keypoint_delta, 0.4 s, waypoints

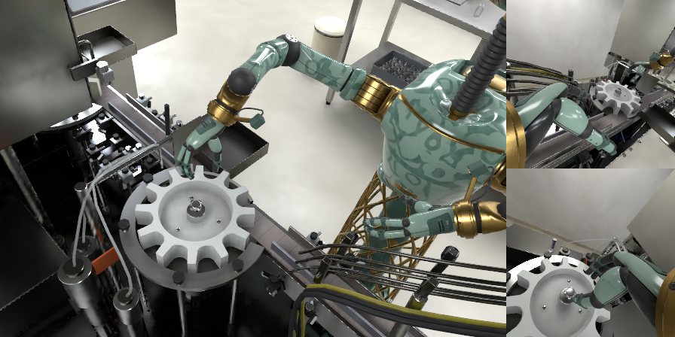R -50 640 553, 8 96 -27, -92 -3 -40, 41, tips 13 13 105, 18 66 105, 3 67 105. L 302 585 431, -44 59 68, 81 -8 59, 81, tips 13 10 103, 18 -89 104, 3 -89 105. Camera 1757, 7 75 66, 100 -9 0

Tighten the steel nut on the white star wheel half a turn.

R475569457506500571517514536t500499500i500500500m500500500 L500500500500500500500500500
